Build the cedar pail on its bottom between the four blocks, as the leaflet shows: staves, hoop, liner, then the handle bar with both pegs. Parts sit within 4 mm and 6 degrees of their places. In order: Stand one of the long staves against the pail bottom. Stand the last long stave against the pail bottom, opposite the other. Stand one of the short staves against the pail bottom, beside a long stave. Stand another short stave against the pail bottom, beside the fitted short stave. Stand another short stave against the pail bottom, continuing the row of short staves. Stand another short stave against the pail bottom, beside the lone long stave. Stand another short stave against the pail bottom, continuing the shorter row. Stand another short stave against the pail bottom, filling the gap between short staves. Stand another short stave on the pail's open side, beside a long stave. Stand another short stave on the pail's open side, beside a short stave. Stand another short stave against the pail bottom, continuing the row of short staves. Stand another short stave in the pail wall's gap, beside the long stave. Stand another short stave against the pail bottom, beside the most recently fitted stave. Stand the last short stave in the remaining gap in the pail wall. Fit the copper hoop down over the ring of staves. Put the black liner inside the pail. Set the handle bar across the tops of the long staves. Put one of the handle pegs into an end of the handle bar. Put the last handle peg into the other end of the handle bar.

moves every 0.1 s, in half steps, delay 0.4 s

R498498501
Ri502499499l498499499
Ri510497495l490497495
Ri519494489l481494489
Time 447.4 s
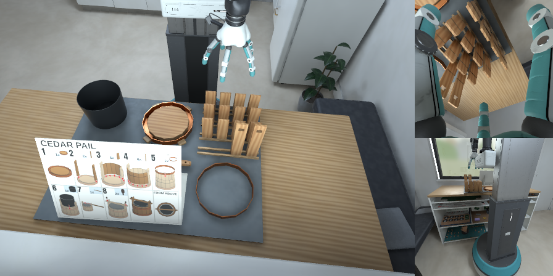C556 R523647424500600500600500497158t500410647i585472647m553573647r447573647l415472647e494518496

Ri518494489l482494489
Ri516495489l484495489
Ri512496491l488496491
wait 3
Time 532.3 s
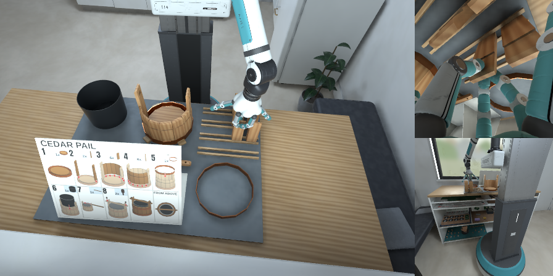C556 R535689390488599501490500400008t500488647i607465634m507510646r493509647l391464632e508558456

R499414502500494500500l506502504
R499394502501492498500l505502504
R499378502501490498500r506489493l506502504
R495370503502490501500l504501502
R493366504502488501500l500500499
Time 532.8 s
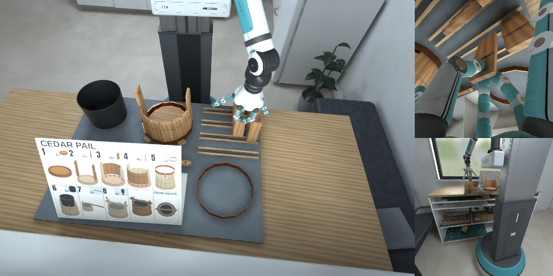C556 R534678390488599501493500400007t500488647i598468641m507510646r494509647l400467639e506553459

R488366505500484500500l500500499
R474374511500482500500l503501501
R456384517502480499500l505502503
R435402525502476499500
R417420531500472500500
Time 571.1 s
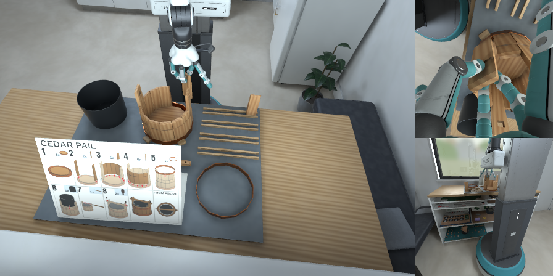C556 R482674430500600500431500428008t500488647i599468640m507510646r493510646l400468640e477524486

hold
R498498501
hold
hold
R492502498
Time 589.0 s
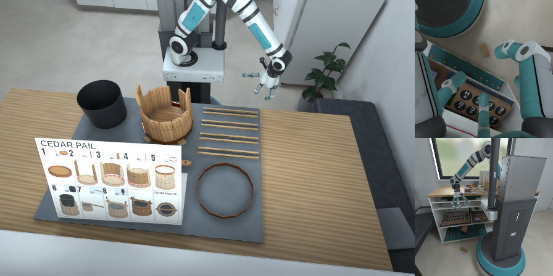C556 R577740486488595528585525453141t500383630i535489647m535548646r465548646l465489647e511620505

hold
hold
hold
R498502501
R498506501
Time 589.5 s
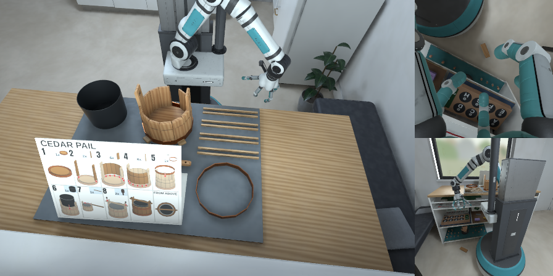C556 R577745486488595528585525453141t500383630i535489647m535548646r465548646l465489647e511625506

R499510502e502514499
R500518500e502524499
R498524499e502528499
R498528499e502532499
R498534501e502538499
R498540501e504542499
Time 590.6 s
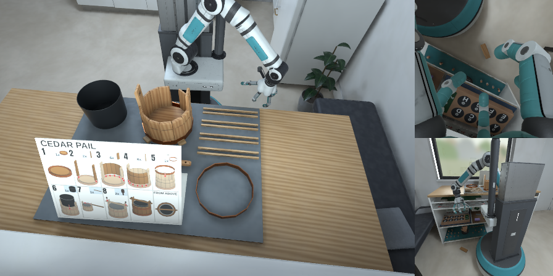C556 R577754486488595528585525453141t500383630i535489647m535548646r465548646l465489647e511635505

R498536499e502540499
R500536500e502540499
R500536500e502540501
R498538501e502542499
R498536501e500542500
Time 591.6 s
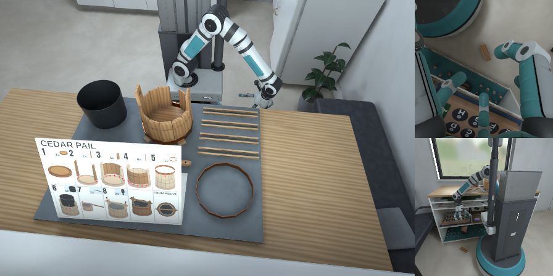C556 R577779487488595528585525453141t500383630i535489647m535548646r465548646l465489647e511658505

R500536500e502542501
R500540500e502542499
R498540501e502542499
R498538501e502542499
R500536500e502542499
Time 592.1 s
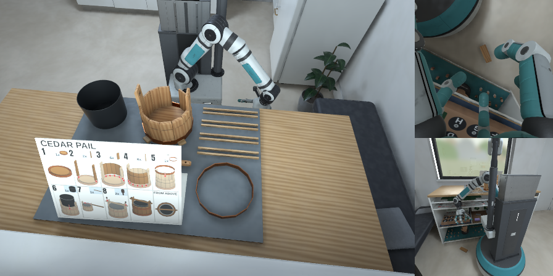C556 R577790487488595528585525453141t500383630i535489647m535548646r465548646l465489647e512669505

R500540500e502542499
R498540499e502542499
R498538501e502542499
R499538502e502542499
R500538500e502542499
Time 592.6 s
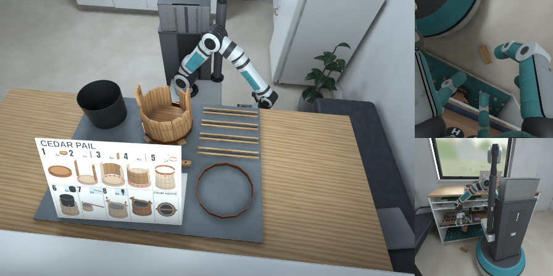C556 R577801487488595528585525453141t500383630i535489647m535548646r465548646l465489647e512680505

R498540499e502542499
R498536499e500540500
R500536500e502540501
R500538500e502540499
R498538501e502540499
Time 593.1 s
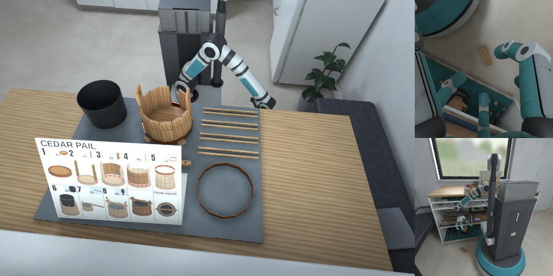C556 R577813487488595528585525453141t500383630i535489647m535548646r465548646l465489647e512692505

R498536501e502540501
R500538500e502542499
R500538500e502542499
R500540500e502542499
R498538499e502542499
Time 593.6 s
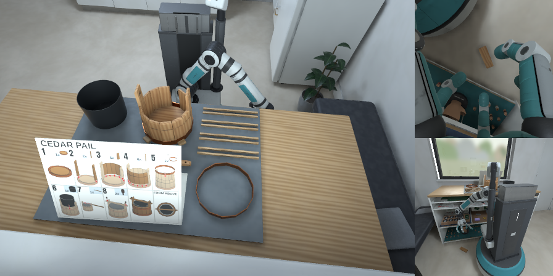C556 R577823487488595528585525453141t500383630i535489647m535548646r465548646l465489647e512702505

R498538501e502542501
R499536502e500542500
R500534500e500542500
R500528500e498540501
R498522499e498530501
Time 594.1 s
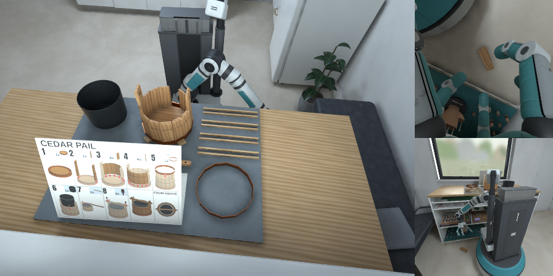C556 R577835486488595528585525453141t500383630i535489647m535548646r465548646l465489647e512714505

R498516499e502520501
R500510500e502512499
hold
hold
hold
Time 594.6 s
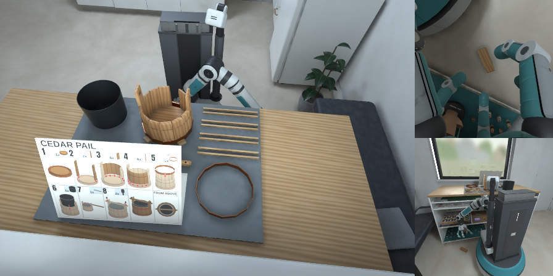C556 R577844486488595528585525453141t500383630i535489647m535548646r465548646l465489647e511724506

R507500491494504498500
R516500480488508497500
R526508468484512498500
R534518460482514497500
R538536455479516494500
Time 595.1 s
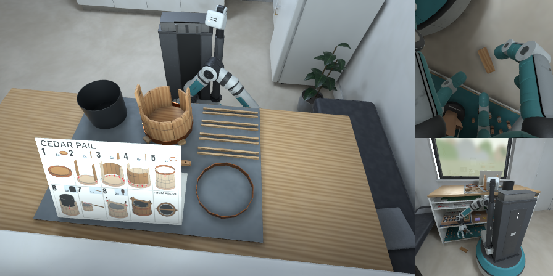C556 R577845486488595528584524452141t500383630i535489647m535548646r465548646l465489647e511725506

R538552453479516492500
R532572461483514493500
R525588470487510494500
R516600482489506495500
R507608491492504498500
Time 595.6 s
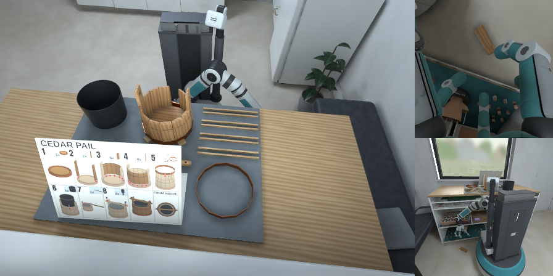C556 R586851475494599513578513439141t500383630i535489647m535548646r465548646l465489647e515728504

R502612499494504498500
R500612500
R498610501497502497500
R498606501497502497500
R499592502497502497500
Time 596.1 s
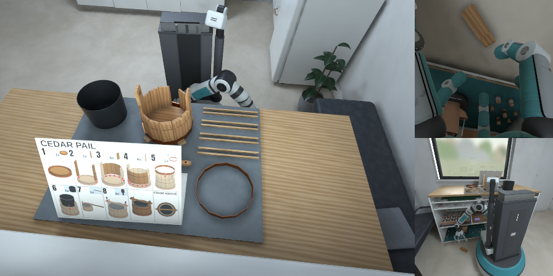C556 R592878469498600504573504432141t500383630i535489647m535548646r465548646l465489647e528739498

R500574500497502497500
R500554500
R498536501
R498518499
hold
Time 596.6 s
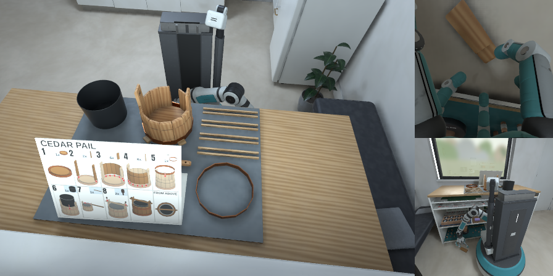C556 R592906469499600501572501431141t500383630i535489647m535548646r465548646l465489647e541757492

R500498500
hold
hold
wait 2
R502498501
hold
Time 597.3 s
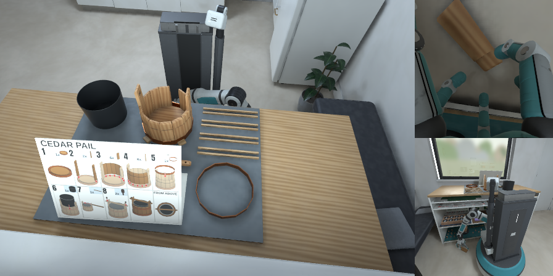C556 R592913469500600501572500430141t500383630i535489647m535548646r465548646l465489647e544763491

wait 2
R500506500
R500516500498502499500
R500526500
R500534500
R498534499
R500526500
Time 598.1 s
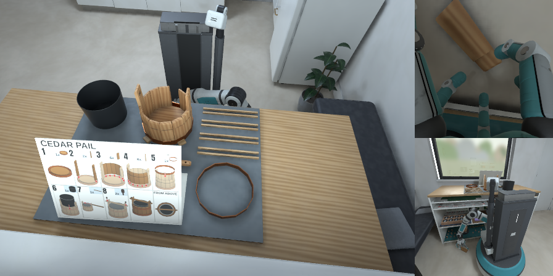C556 R592914469500600501572500430141t500383630i535489647m535548646r465548646l465489647e545764491

R500520500
R500516500
R500512500
R500510500
R500506500
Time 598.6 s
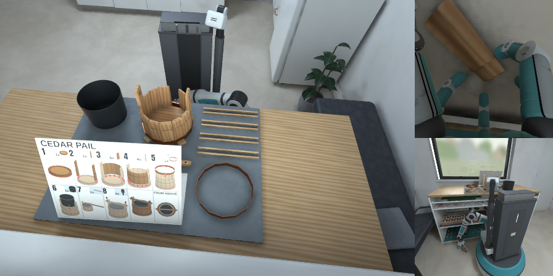C556 R592923469500600500571500430141t500383630i535489647m535548646r465548646l465489647e548770490

hold
hold
Ri496501501l504501501
hold
hold
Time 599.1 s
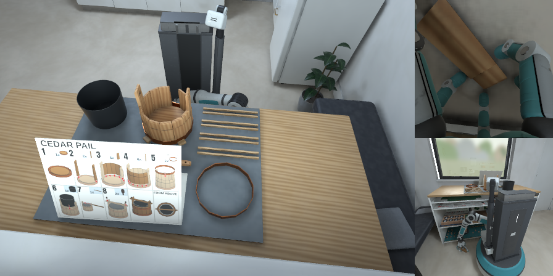C556 R592926469500600500571500430141t500383630i535489647m535548646r465548646l465489647e549773489

Ri496501501l504501501
Ri496502501l504501501
Rl504502501
Rl504502501
Ri497502501l504502500
Rl504501500
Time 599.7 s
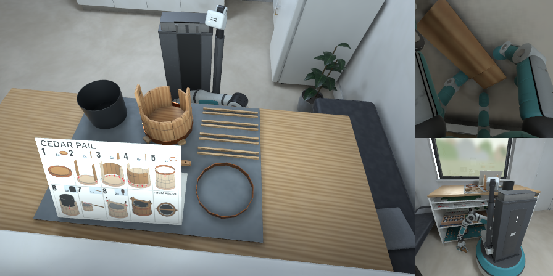C556 R592926469500600500571500430141t500383630i532489649m535548646r465548646l470490648e549773489

Rl504501500
Ri498502500l504501500
Rl504500500
Rl504500500
R498502499l504500500
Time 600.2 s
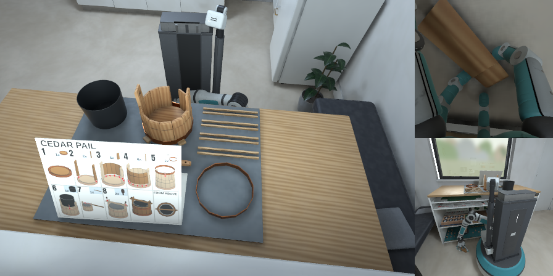C556 R592926469500600500571500430141t500383630i531490650m535548646r465548646l473492649e549773489

Rl504500500
R500502500l505500500
hold
Rl505500499
Rl503500499
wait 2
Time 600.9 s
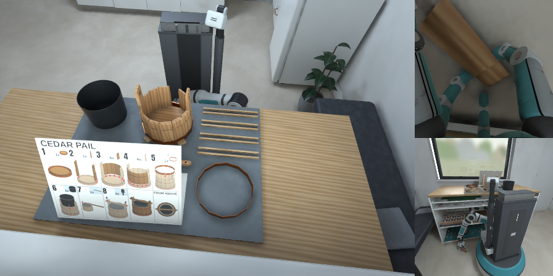C556 R592925469500600500571500430141t500383630i532490651m535548646r465548646l475492651e548773489

R500500500
hold
hold
hold
hold
R500498500
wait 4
R500486500i497501500
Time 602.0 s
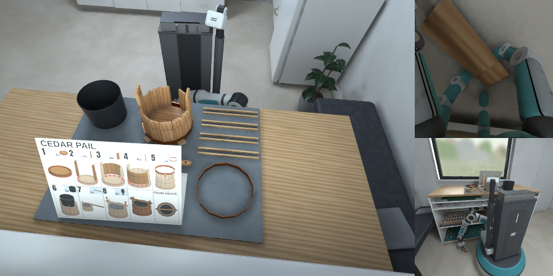C556 R592925469500600500571500430141t500383630i533491651m535548646r465548646l475492651e548773489

R500476500
R499470502
R495468505
R492468506
R492470508
R491470510
R490470512
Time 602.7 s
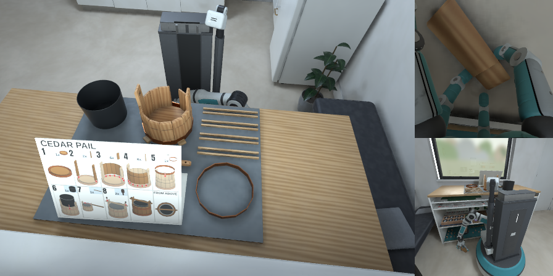C556 R592921469500600500571500430141t500383630i533491652m535548646r465548646l475492651e547769490

R489474509
R492478508
R495486505
hold
hold
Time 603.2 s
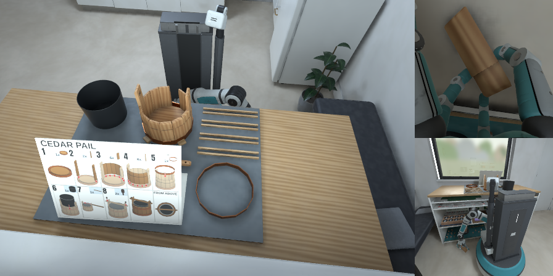C556 R590914471500600500571500430141t500383630i533491652m535548646r465548646l475492651e544761492

hold
Rt500514510
Rt500516511i497501500
Rt500515510
Rt500516508
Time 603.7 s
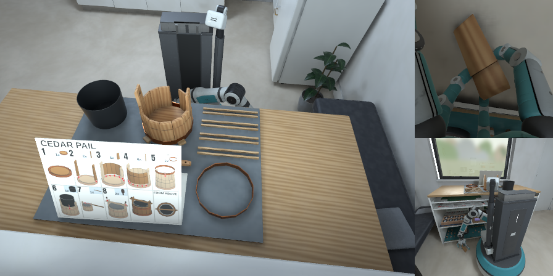C556 R588910473500600500571500430141t500383630i533491652m535548646r465548646l476492651e543758493

Rt500516507
Rt500516506
Rt500517505i498501500
Rt500517504
Rt500517503
